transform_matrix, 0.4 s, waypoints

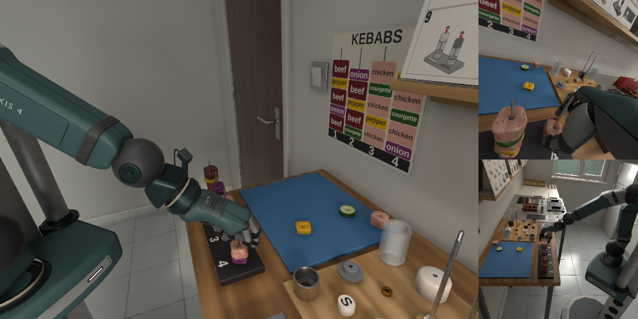R 464 225 65, -1 33 -94, 100 3 0, 27, tips 15 17 124, 15 75 126, 6 44 69. Base. Camera 654 -104 406, -42 81 -41, 90 43 -9
matrix: -0.024 1.000 -0.009 0.464 0.942 0.026 0.333 0.225 0.333 -0.001 -0.943 0.065; gripper: 0.027; thumb: 0.015 0.017 0.124; index: 0.015 0.075 0.126; middle: 0.006 0.044 0.069
base: 0.000 0.000 0.000

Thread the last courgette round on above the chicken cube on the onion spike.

matrix: -0.032 0.999 -0.012 0.469 0.942 0.034 0.333 0.231 0.333 -0.001 -0.943 0.143; gripper: 0.028; thumb: 0.015 0.016 0.124; index: 0.015 0.076 0.125; middle: 0.006 0.044 0.073
base: 0.000 0.000 0.001
